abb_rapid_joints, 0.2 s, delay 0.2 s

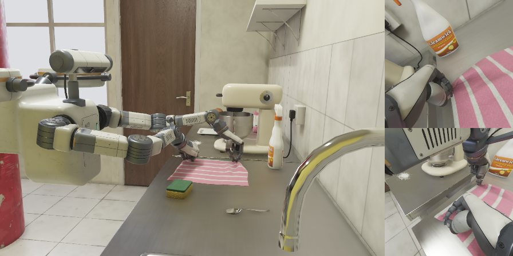R joints 78 -9 -87 73 -121 45 -106, 413 288 921, -26 52 -81, 89 45 0, 0, tips 17 41 121, 17 54 122, 6 44 63, -9 41 57, -21 40 52. L joints 73 40 -54 54 62 -65 16, 635 300 922, 1 -13 -99, -99 -11 0, 0, tips 15 -42 121, 17 -54 122, 6 -44 65, -10 -41 58, -21 -41 53. Torso joints 520. Camera 610 -1075 1333, -12 97 -19, 99 13 2
T_ROB_R: MoveAbsJ [78.4,-8.6,-86.7,73.3,-120.7,44.7,-105.9], vmax, fine, tool0;
T_ROB_R: g_MoveTo 0.0;
T_ROB_R: Set_thumb [17.3,40.8,121.4];
T_ROB_R: Set_index [16.8,53.8,122.3];
T_ROB_R: Set_middle [6.4,44.4,63.5];
T_ROB_R: Set_ring [-9.4,40.7,57.1];
T_ROB_R: Set_little [-21.2,40.3,51.8];
T_ROB_L: MoveAbsJ [73.2,39.9,-53.9,54.2,62.2,-64.6,16.3], vmax, fine, tool0;
T_ROB_L: g_MoveTo 0.0;
T_ROB_L: Set_thumb [15.0,-41.7,120.6];
T_ROB_L: Set_index [16.6,-54.4,122.5];
T_ROB_L: Set_middle [6.5,-43.7,65.3];
T_ROB_L: Set_ring [-9.7,-41.0,58.0];
T_ROB_L: Set_little [-21.5,-40.7,52.7];
Set_torso [519.6];

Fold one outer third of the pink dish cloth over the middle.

T_ROB_R: MoveAbsJ [78.4,-9.1,-86.6,72.0,-120.1,44.4,-106.9], vmax, fine, tool0;
T_ROB_R: Set_thumb [16.3,46.3,120.7];
T_ROB_R: Set_index [17.8,49.5,121.5];
T_ROB_R: Set_middle [6.4,44.6,62.7];
T_ROB_R: Set_ring [-10.6,42.9,55.8];
T_ROB_R: Set_little [-21.4,41.6,50.5];
T_ROB_L: MoveAbsJ [72.5,40.4,-54.0,55.0,62.1,-64.8,16.8], vmax, fine, tool0;
T_ROB_L: Set_thumb [19.0,-63.8,110.9];
T_ROB_L: Set_index [21.6,-31.3,110.9];
T_ROB_L: Set_middle [6.5,-44.7,63.3];
T_ROB_L: Set_ring [-10.7,-42.2,56.3];
T_ROB_L: Set_little [-21.4,-41.2,51.2];
